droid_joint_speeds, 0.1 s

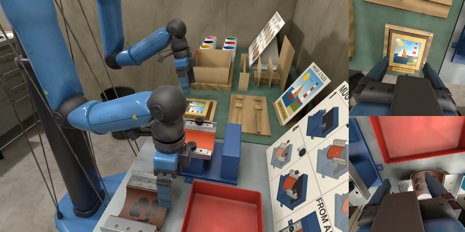R joints 17 3 111 0 -114 -17, 423 -321 76, 0 0 -100, 0 -100 0, 94. L joints -10 -11 133 -2 -109 7, 384 170 118, 22 0 -98, -4 -100 -1, 94. Torso joints 699. Base. Camera 531 -711 521, -20 83 -52, 98 22 -3

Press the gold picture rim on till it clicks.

done
